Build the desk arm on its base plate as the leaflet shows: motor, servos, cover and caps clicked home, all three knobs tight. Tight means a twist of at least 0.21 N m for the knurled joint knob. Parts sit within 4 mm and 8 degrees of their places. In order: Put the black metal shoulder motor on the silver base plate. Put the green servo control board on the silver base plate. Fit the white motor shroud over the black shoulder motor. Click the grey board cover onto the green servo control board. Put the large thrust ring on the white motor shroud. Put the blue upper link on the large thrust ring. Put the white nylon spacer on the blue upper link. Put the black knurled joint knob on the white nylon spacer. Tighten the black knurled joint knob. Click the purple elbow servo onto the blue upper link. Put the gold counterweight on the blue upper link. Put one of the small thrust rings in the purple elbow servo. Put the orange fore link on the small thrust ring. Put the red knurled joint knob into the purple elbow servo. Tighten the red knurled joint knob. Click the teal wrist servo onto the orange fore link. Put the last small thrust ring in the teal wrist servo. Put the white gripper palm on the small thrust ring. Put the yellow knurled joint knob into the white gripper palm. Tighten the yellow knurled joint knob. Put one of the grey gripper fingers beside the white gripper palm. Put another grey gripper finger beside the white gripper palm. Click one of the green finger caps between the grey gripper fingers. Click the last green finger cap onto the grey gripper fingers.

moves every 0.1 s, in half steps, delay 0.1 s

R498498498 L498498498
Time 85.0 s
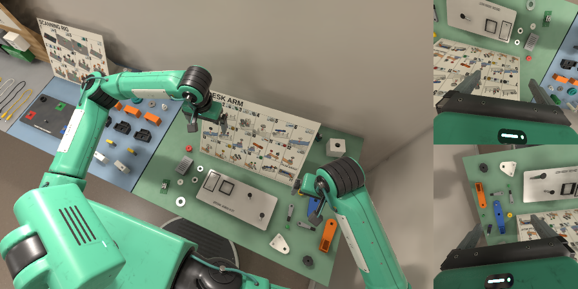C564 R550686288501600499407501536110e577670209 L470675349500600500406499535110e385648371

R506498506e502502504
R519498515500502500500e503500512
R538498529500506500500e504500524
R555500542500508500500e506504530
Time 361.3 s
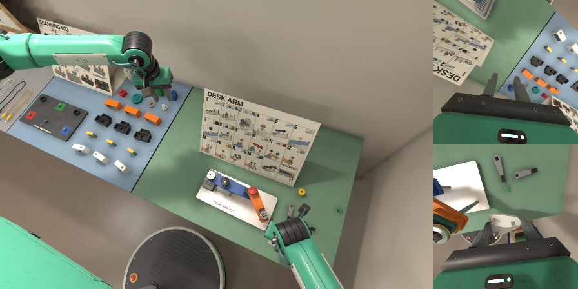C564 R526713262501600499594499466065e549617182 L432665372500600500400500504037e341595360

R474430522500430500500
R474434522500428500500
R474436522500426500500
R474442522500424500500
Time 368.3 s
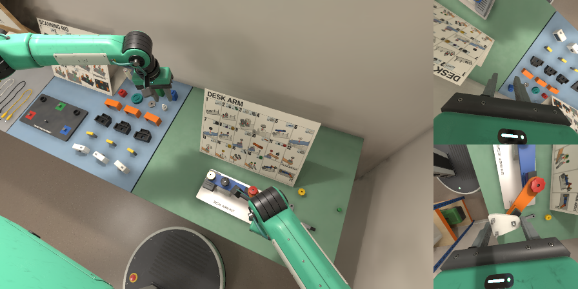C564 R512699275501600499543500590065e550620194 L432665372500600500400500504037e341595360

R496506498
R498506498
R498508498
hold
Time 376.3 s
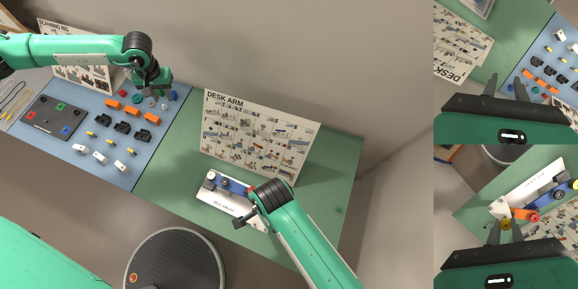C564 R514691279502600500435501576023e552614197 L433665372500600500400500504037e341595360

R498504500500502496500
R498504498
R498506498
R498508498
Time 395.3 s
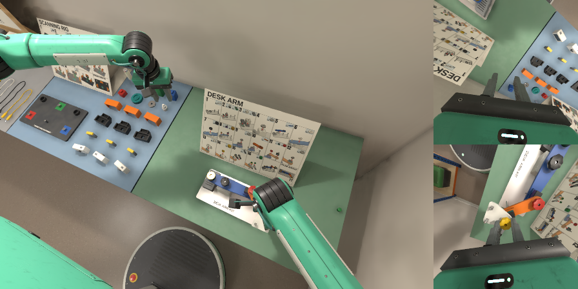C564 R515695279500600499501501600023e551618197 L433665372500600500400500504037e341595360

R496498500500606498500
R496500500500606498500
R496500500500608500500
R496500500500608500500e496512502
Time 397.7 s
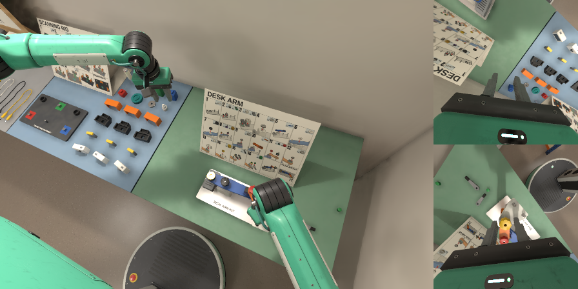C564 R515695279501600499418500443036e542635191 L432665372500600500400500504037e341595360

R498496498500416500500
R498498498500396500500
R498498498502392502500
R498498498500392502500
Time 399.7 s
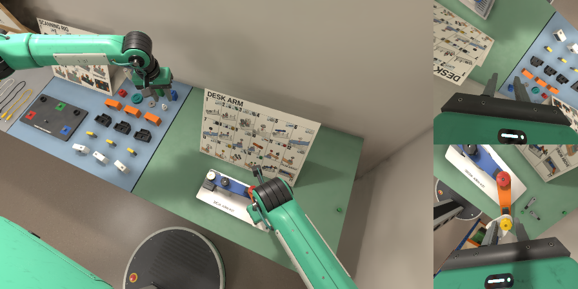C564 R515695279501600499586500552036e550620196 L432665372500600500400500504037e341595360

R498496498500414500500
R498496498500424502500
R496498498500448502500
R498498500500462500500
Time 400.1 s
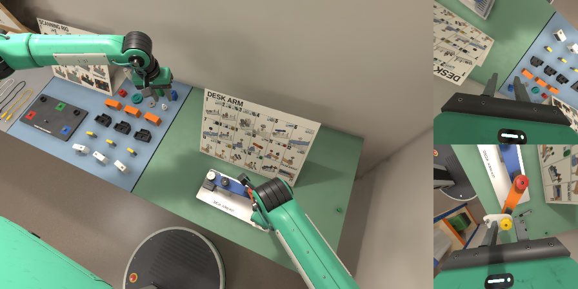C564 R515695279500600499548501587036e551619197 L432665372500600500400500504037e341595360

R498498500500464500500
R498498498500464500500
R498498498502460500500
R496498498502436500500
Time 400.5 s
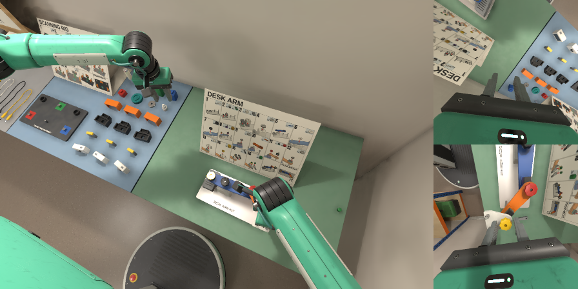C564 R515695279500600499524501597036e551618197 L432665372500600500400500504037e341595360

R496498498500410500500
R498498500500396500500
R498498500500392500500
R498498498500390500500e505486514
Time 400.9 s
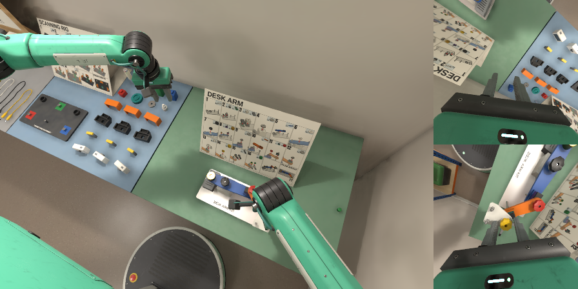C564 R515695279501600499460501592036e552616198 L432665372500600500400500504037e341595360

R498498498500392500500
R498498498500392500500
R498498498500400502500
R498498498500436502500
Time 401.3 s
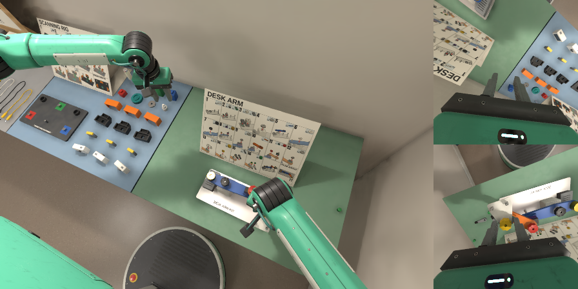C564 R515695279501600499407501536036e553614199 L432665372500600500400500504037e341595360

R498498500500476500500
hold
hold
R498498498500488498500
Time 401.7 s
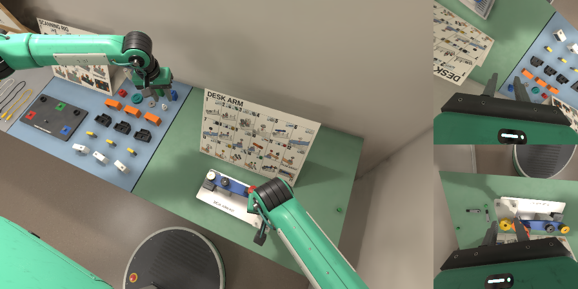C564 R515695279500600499402500518036e553613199 L432665372500600500400500504037e341595360

R498498500500476498500
R498498500500478498500
R498498500500486500500
hold
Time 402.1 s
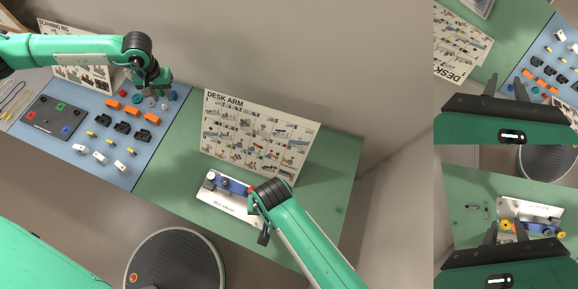C564 R515695280501600499400502505036e553613200 L432665372500600500400500504037e341595360

hold
hold
R498498498500500500464
hold
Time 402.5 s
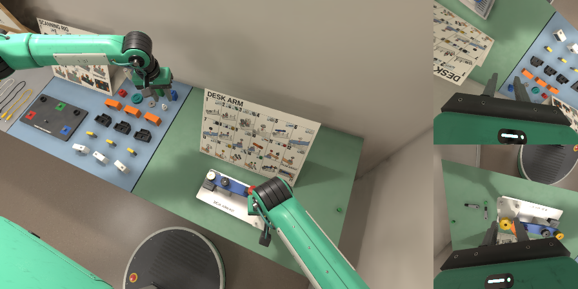C564 R515695280501600499400501503030e553613200 L432665372500600500400500504037e341595360

hold
hold
R496498498500524500500
R496498498502568498500
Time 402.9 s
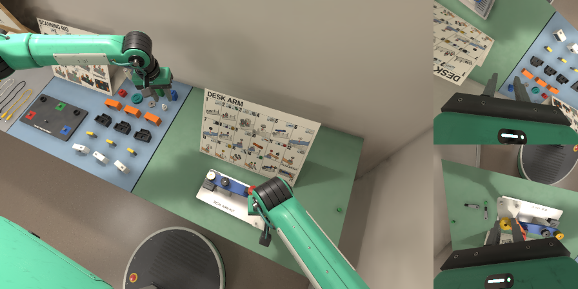C564 R515695280501600499400501509023e553613200 L432665372500600500400500504037e341595360

R498498498502602498500
R498498500502612500500
R498498500500614500500
R496498500500614498500
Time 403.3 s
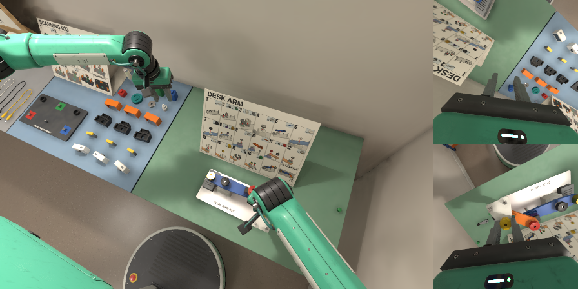C564 R515695280501600499435501576023e552616198 L433665372500600500400500504037e341595360

R496498500502614498500
R496498500502612498500
R496498500502612498500e498508500
R496500500500612498500
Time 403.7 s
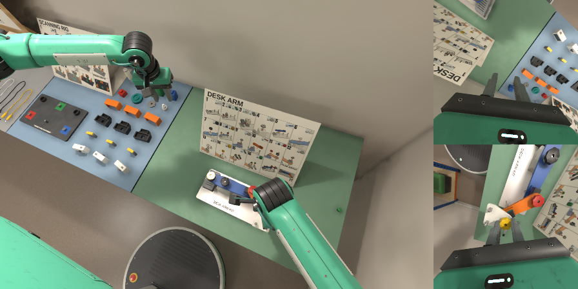C564 R515695279501600499511501599023e551618197 L433665372500600500400500504037e341595360

R498500500500614498500
R496498500500614498500
R496498500500612498500
R496498502500612498500
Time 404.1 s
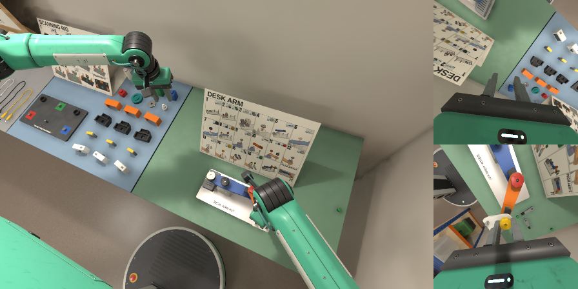C564 R515695279501600499580500560023e550620196 L433665372500600500400500504037e341595360

R496500502500614498500
R496500500500614498500
R496498500500614498500
R498498502500612498500
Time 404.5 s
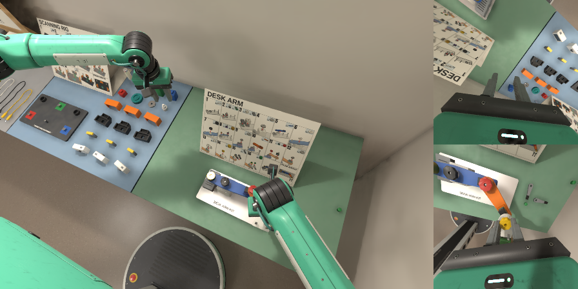C564 R515695279501600499598499482023e549624195 L432665372500600500400500504037e341595360

R498498502500614498500
R498498500500614498500
R498498500500612498500
R498498500500612498500e492516501
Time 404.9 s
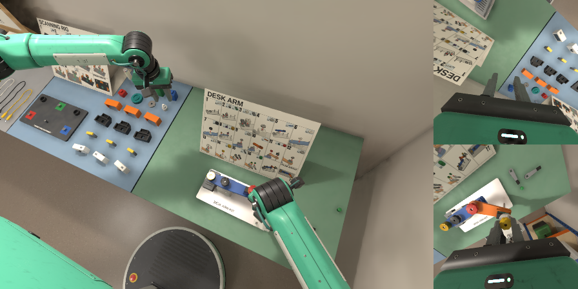C564 R515695280501600499554499416023e547627194 L432665372500600500400500504037e341595360

R498498500500614498500
R498498498500612498500
R498498498500614498500
R498498498500614500500
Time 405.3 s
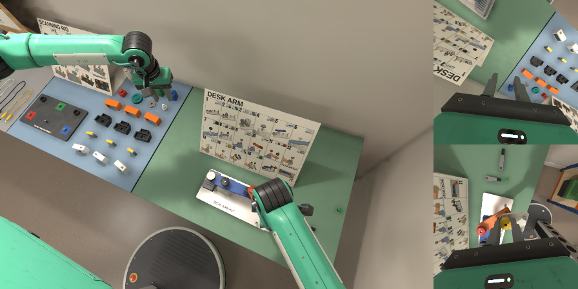C564 R515695280501600500476500403023e545631192 L432665372500600500400500504037e341595360

R498498498500614500500
R498498498500614498500
R498496498500590500514
R498496498500544500513
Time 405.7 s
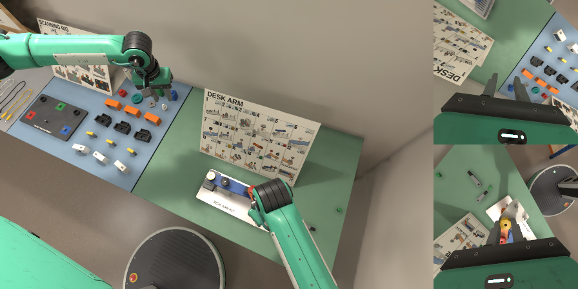C564 R515695280501600500415501447030e541636191 L432665372500600500400500504037e341595360

hold
hold
R498498500500476500500
R498498498500436500500
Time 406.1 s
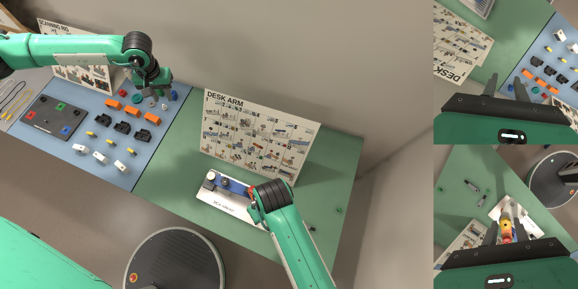C564 R515695280501600499415500447036e541636191 L432665372500600500400500504037e341595360

R498498498500404500500
R496498498500392500500
R496498498500392500500
R498498498500390500500
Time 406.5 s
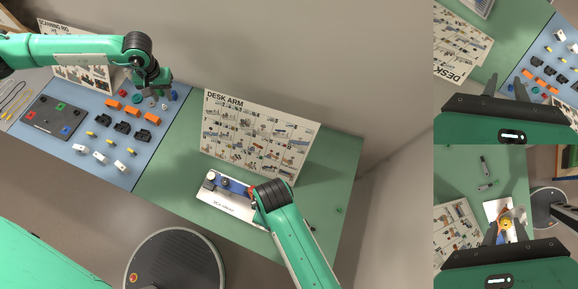C564 R515695280501600499472500404036e544632192 L432665372500600500400500504037e341595360

R498498498500390500500e515476513
R498498498500392500500
R498498498500392500500
R498498498500392500500
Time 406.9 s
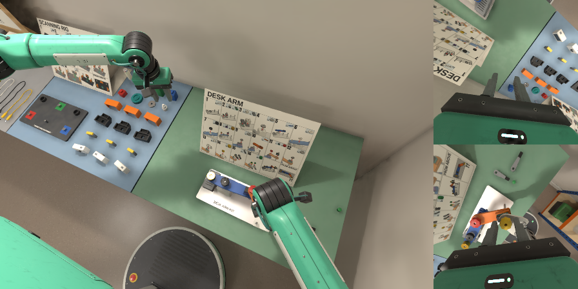C564 R515695280501600499549499413036e547627194 L432665372500600500400500504037e341595360

R498498498500392500500
R498498498500390500500
R498498500500392500500
R496498498500394500500
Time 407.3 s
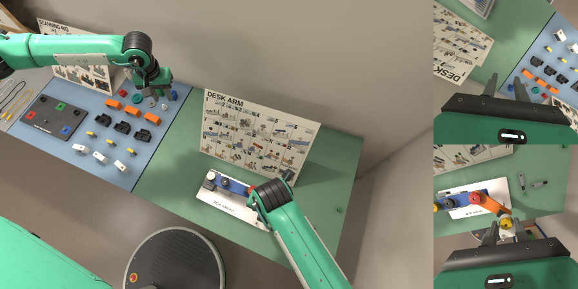C564 R515695280501600499596499473036e549624195 L432665372500600500400500504037e341595360

R496496498500392500500
R498498498500390500500
R498498500500392500500
R498498498498392500500
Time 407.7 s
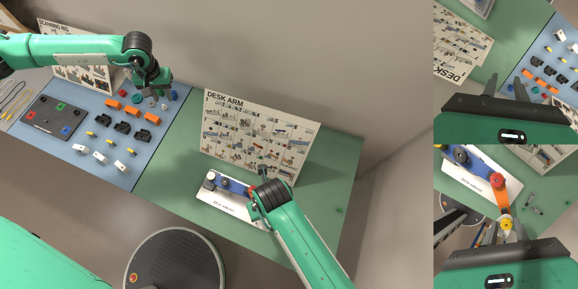C564 R515695280501600499587499549036e550621196 L432665372500600500400500504037e341595360

R498496500498392500500e507486514
R498498498500392500500
R498498498500392500500
R498498498500392500500
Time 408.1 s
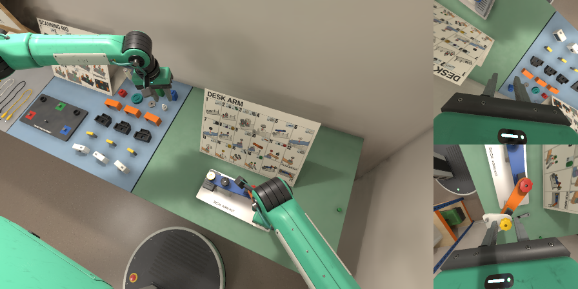C564 R515695280502600499528500596036e551618197 L432665372500600500400500504037e341595360

R498498500500392500500
R496498498498392500500
R496498498498390500500
R498498500500392502500
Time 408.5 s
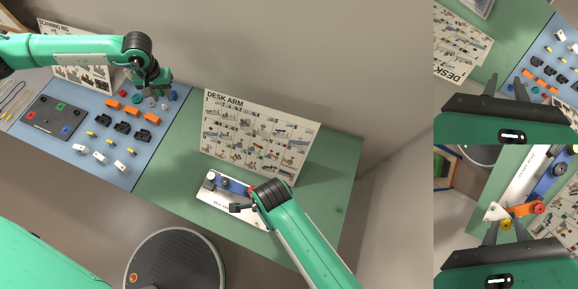C564 R515695280502600499451501587036e552616198 L432665372500600500400500504037e341595360

R498498498500392502500
R498498498500392500500
R496498498500416498500
R498498500500458500500
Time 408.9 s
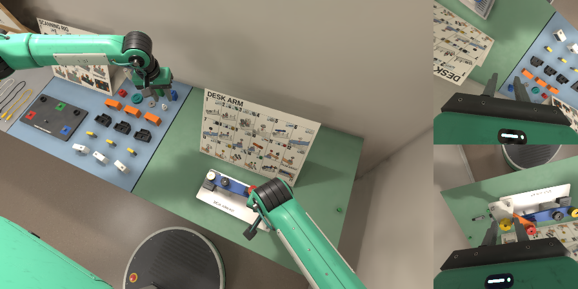C564 R515695280501600500406501533036e552614199 L432665372500600500400500504037e341595360

hold
R498498498
hold
hold
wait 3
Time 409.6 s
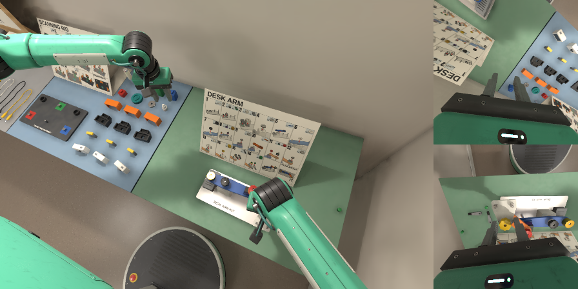C564 R515695280501600499404501528036e552614199 L432665372500600500400500504037e341595360

R498500498500490498500
R500500498500484500496
R500498500500488500500
R500498500500494500496
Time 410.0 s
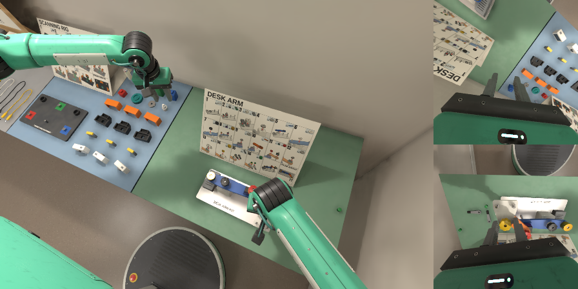C564 R515696280501600499402501521032e552614199 L432665372500600500400500504037e341595360

hold
R496498498500500500496
hold
R498498498500500500496
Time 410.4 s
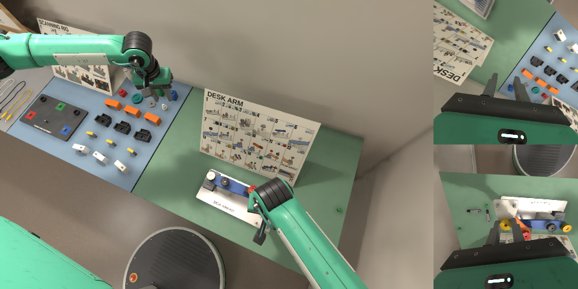C564 R515696280501600499402501520024e552614199 L432665372500600500400500504037e341595360

R498498498
R498498498500508498496
R498498498500546498500e500500506
R498498498500588500500
R498498498500610500500
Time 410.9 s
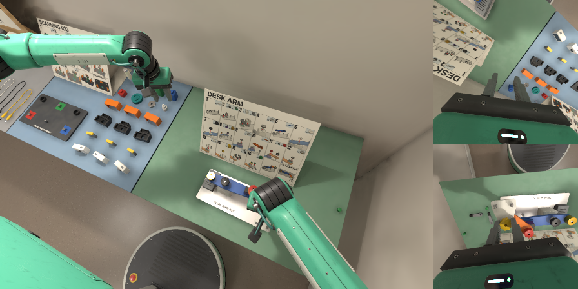C564 R515696280501600499413501550024e552614199 L432665372500600500400500504037e341595360

R498498498500614498500
R498498498500614498500
R498498498500614498500
R498498500500616498500
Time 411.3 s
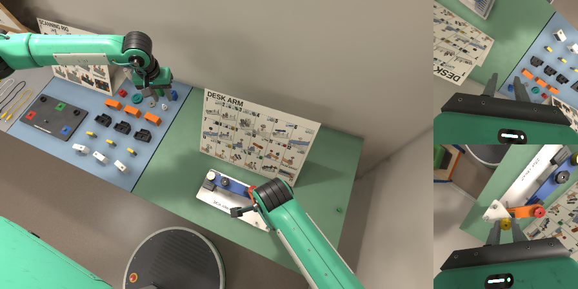C564 R515696280501600499478501598024e551617198 L432665372500600500400500504037e341595360

R498498500500614498500
R498498498500616500500
R498498498500616500500
R498498498500614498500
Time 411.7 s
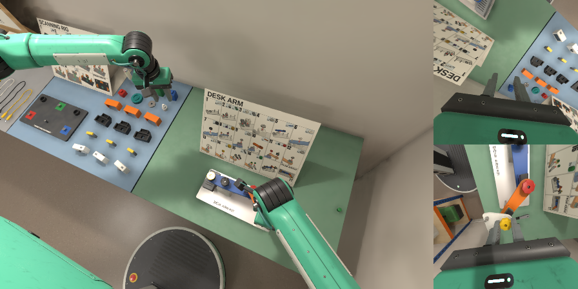C564 R515696280500600499558500582024e550620196 L432665372500600500400500504037e341595360

R498498498500614498500
R498498500500614498500e496514500
R498498500500610498500
R498498500500590498500
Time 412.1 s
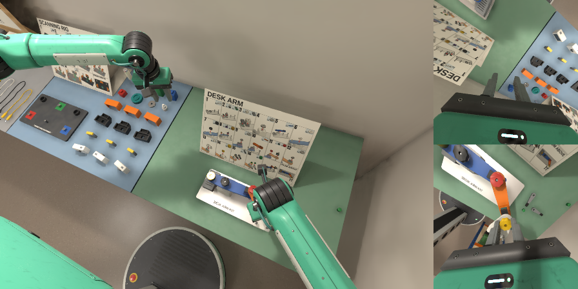C564 R515696280501600499599499515024e549622196 L432665372500600500400500504037e341595360

R498498498502570498500
R498498498500558498500
R498498498500556498500
R498498498500554498500
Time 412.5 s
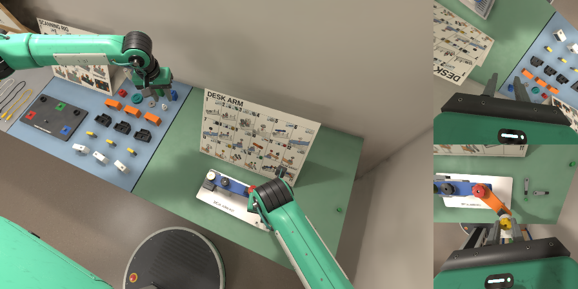C564 R515696280501600499595499468024e548624195 L432665372500600500400500504037e341595360

R498498498500554500500
R498498500500554500500
R498498498500554498500
R498498498500556498500
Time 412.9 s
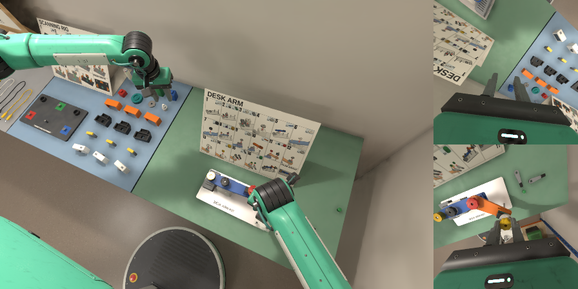C564 R515696280501600499575499434024e548626194 L432665372500600500400500504037e341595360

R498498498500556498500
R498498500500556498500e498506504
R498498500500554498500
R498498500500556500500
